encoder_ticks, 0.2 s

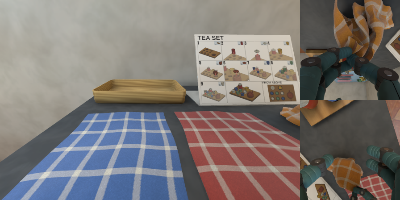R joints 85 131 -66 102 116 -88 -160, 321 -570 1015, 0 0 -100, -91 41 0, 50, tips 0 -34 145, 12 33 147, -12 33 147. L joints 116 -12 -62 55 -106 57 90, 375 -421 941, 7 -64 -77, 100 4 6, 0, tips 0 4 144, 12 -5 145, -12 -2 145. Torso joints 409. Base. Head 0 23. Camera 192 0 974, 92 0 -39, 0 -100 0
3021,3536,1294,3207,3368,1051,233,50,0,-34,145,12,33,147,-12,33,147,3371,1914,1339,2670,844,2697,3077,0,0,4,144,12,-5,145,-12,-2,145,409,0,0,2048,2048,2308

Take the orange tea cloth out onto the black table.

3021,3536,1295,3207,3368,1051,233,51,0,-34,145,12,33,147,-12,33,147,3361,1903,1326,2677,843,2704,3091,0,0,-21,129,12,13,135,-12,17,134,409,0,0,2048,2048,2309
